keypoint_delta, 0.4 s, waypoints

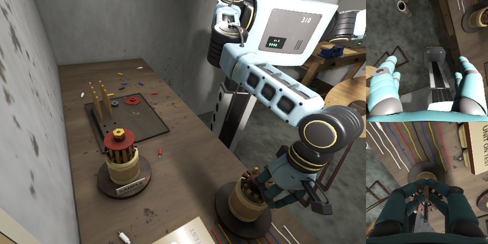R 258 385 218, 0 100 0, -100 0 -8, 0, tips 19 -7 130, 19 6 130, -19 10 131, -19 -12 131. L 589 131 443, 0 100 0, -100 0 -7, 112, tips 19 66 131, 19 -66 131, -19 -66 131, -19 66 131. Base. Camera 1390, 7 63 77, 99 -11 0

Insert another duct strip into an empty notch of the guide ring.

R500511500501500499501500499t500499500i500501500m500497499r500503499 L500500500 B500500500
